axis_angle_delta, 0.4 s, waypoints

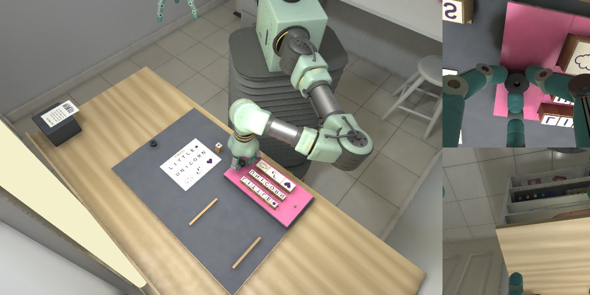R 423 -158 236, 0 0 -100, 0 100 0, 142, tips 0 -82 147, 71 41 147, -71 41 147. L 259 462 52, 0 0 -100, -98 19 0, 21, tips 0 19 147, 16 -9 147, -15 -10 147. Base. Camera 383 967 882, -6 -57 -82, -99 13 -1

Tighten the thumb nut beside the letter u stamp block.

right rotation: 0.65 -0.75 0.08 0.1
left position: -0.1 0.0 0.0; rotation: 0.00 0.00 -1.00 52.1; gripper: 0.5; thumb: 0.0 -0.6 -0.2; index: -0.7 0.5 -0.3; middle: 0.7 0.6 -0.4
